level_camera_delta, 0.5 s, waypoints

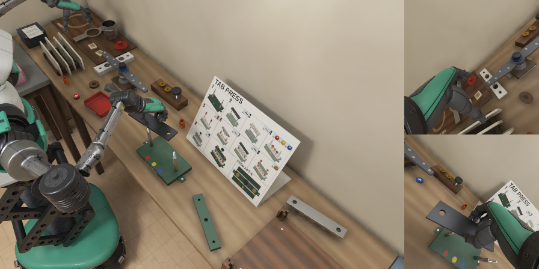R -185 887 817, 0 100 0, 65 0 76, 37, tips 15 23 124, 21 73 125, 5 77 126, -12 68 121, -27 72 109. L -563 807 1329, 0 100 0, -84 1 -54, 96, tips 15 12 123, 21 -106 124, 4 -106 125, -13 -107 122, -28 -104 102. Base. Camera 1064, 0 77 64, 100 0 0

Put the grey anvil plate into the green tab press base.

R500499499500499500486t503524492i500486496m500490497r500499500l500500500 L500499499499500501500 B538503415
